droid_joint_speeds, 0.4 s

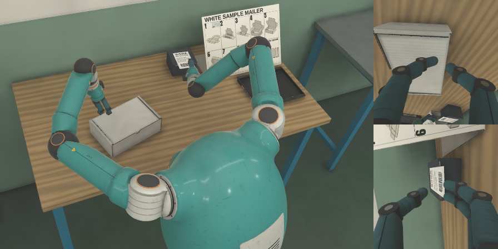R joints 107 64 -126 107 -163 77 132, 618 -392 912, 78 -52 -34, -33 12 -94, 26, tips 0 -22 145, 12 21 147, -12 21 146. L joints 90 39 -52 72 -96 94 51, 584 84 948, 1 -20 -98, 100 4 0, 26, tips 0 26 146, 12 -4 146, -12 -31 147. Torso joints 451. Base. Camera -416 582 2123, 48 -46 -75, -61 -78 10

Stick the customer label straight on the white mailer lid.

[0.00, 0.00, 0.00, 0.00, 0.00, 0.00, 0.00, 0.80, 0.000, 0.000, 0.000, 0.000, 0.000, 0.000, 0.000, 0.000, 0.000, 0.00, 0.00, 0.00, 0.00, 0.00, 0.00, 0.00, 0.88, 0.000, -0.015, 0.000, 0.000, 0.000, 0.000, 0.000, 0.014, 0.000, 0.000, 0.000, 0.000, 0.000]
